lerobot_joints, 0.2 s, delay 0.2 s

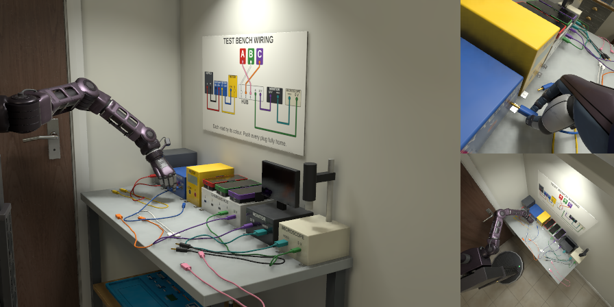R joints 101 28 131 77 20 31 -70, 308 -619 46, 23 -24 -94, -93 -35 -14, 1, tips 13 30 104, 14 49 106, 5 38 53, -9 36 47, -18 35 43. Torso joints 642. Base. Camera -1514 -351 523, 95 -25 -19, -26 -97 0
{"j1.pos": 101.2, "j2.pos": 27.6, "j3.pos": 130.7, "j4.pos": 77.1, "j5.pos": 20.2, "j6.pos": 31.2, "j7.pos": -69.9, "grip.pos": 1, "thumb_x.pos": 12.7, "thumb_y.pos": 30.1, "thumb_z.pos": 104.4, "index_x.pos": 13.7, "index_y.pos": 48.6, "index_z.pos": 106.3, "middle_x.pos": 5.5, "middle_y.pos": 38.0, "middle_z.pos": 52.9, "ring_x.pos": -8.6, "ring_y.pos": 36.2, "ring_z.pos": 47.1, "little_x.pos": -18.3, "little_y.pos": 34.9, "little_z.pos": 43.0, "t1.pos": 642.2, "forward.pos": 0.0, "left.pos": 0.0, "turn_left.pos": 0.0}

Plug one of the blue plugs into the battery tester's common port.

{"j1.pos": 100.0, "j2.pos": 27.8, "j3.pos": 130.4, "j4.pos": 74.5, "j5.pos": 20.7, "j6.pos": 34.1, "j7.pos": -68.0, "grip.pos": 0, "thumb_x.pos": 16.7, "thumb_y.pos": 50.7, "thumb_z.pos": 95.8, "index_x.pos": 17.2, "index_y.pos": 27.5, "index_z.pos": 96.7, "middle_x.pos": 5.5, "middle_y.pos": 38.0, "middle_z.pos": 52.9, "ring_x.pos": -8.7, "ring_y.pos": 36.4, "ring_z.pos": 47.1, "little_x.pos": -17.7, "little_y.pos": 34.1, "little_z.pos": 43.8, "t1.pos": 642.2, "forward.pos": 0.0, "left.pos": -0.1, "turn_left.pos": 0.0}
